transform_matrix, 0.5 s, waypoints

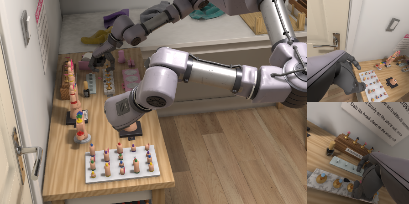R 349 -514 54, 0 1 -100, 92 -39 0, 14, tips 15 26 108, 23 67 110, 5 43 74, -11 40 66, -27 37 59. L 441 312 310, -29 -67 -69, -96 25 16, 24, tips 15 -20 125, 23 -73 125, 5 -43 74, -11 -40 66, -27 -38 59. Base. Camera 675 1431 949, -24 -85 -47, -96 29 -5
right matrix: 0.389 0.921 -0.001 0.349 0.921 -0.389 0.006 -0.514 0.006 -0.003 -1.000 0.054; gripper: 0.014; thumb: 0.015 0.026 0.108; index: 0.023 0.067 0.110; middle: 0.005 0.043 0.074; ring: -0.011 0.040 0.066; little: -0.027 0.037 0.059
left matrix: -0.067 -0.956 -0.286 0.441 -0.702 0.249 -0.668 0.312 0.709 0.156 -0.687 0.310; gripper: 0.024; thumb: 0.015 -0.020 0.125; index: 0.023 -0.073 0.125; middle: 0.005 -0.043 0.074; ring: -0.011 -0.040 0.066; little: -0.027 -0.038 0.059
base: 0.000 0.000 0.000

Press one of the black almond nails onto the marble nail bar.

right matrix: 0.392 0.920 0.001 0.349 0.920 -0.392 0.003 -0.505 0.003 0.000 -1.000 0.036; ring: -0.011 0.040 0.065
left matrix: -0.064 -0.955 -0.289 0.441 -0.706 0.248 -0.664 0.312 0.706 0.161 -0.690 0.310; gripper: 0.023; thumb: 0.015 -0.019 0.124; little: -0.027 -0.038 0.060
base: 0.001 0.000 0.000
